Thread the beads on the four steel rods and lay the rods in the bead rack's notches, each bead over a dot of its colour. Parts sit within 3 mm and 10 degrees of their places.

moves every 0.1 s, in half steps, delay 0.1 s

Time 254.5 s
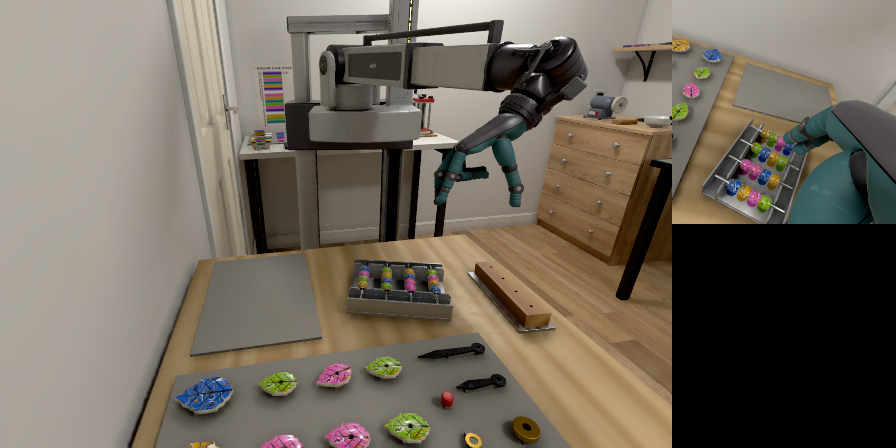C524 R560548381497595469401500512093t515490622i524603619m506605623r492531578l481532570e578501419

hold
hold
hold
hold
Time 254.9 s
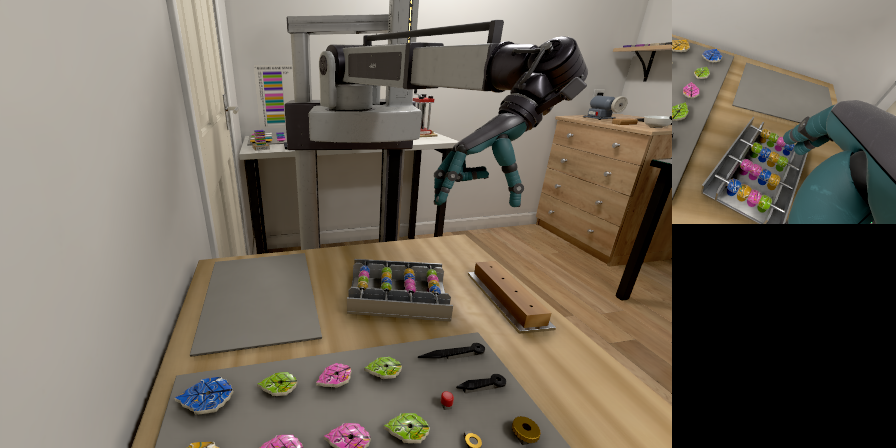C524 R560548381497595469401500512093t515490622i524603619m506605623r492531578l481532570e578501419

done
